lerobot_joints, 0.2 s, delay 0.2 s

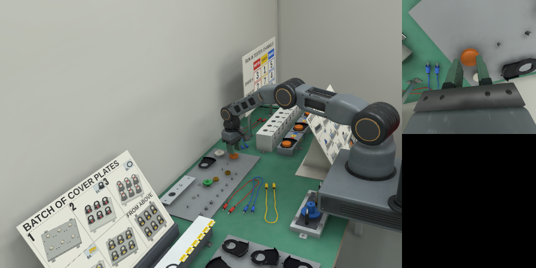R joints 14 75 46 0 59 0, 658 -149 56, 0 0 -100, 24 97 0, 29. Torso joints 579. Base. Camera -69 1154 878, 51 -74 -44, -85 -52 -11
{"j1.pos": 14.0, "j2.pos": 75.4, "j3.pos": 46.1, "j4.pos": -0.2, "j5.pos": 58.6, "j6.pos": 0.2, "grip.pos": 31, "t1.pos": 579.5, "forward.pos": 0.0, "left.pos": 0.0, "turn_left.pos": 0.0}

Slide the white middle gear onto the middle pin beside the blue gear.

{"j1.pos": 14.0, "j2.pos": 74.9, "j3.pos": 46.9, "j4.pos": -0.2, "j5.pos": 58.3, "j6.pos": 0.2, "grip.pos": 31, "t1.pos": 579.5, "forward.pos": 76.7, "left.pos": -0.1, "turn_left.pos": -0.1}
